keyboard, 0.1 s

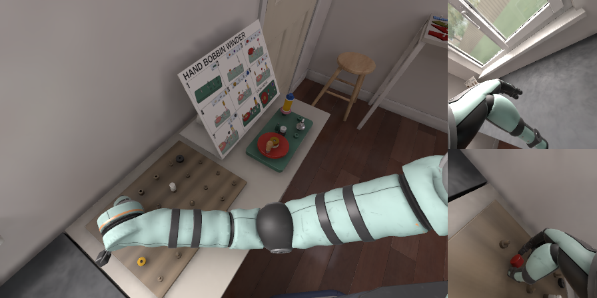R -218 588 221, 13 98 11, -65 0 76, 17, tips 13 19 104, 13 60 106, 6 36 62. L -112 294 -304, 0 100 0, 100 0 8, 81, tips 13 10 103, 18 -89 104, 3 -90 105. Base. Camera 612, 2 79 61, 100 -3 0

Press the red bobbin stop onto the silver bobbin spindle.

R> x8
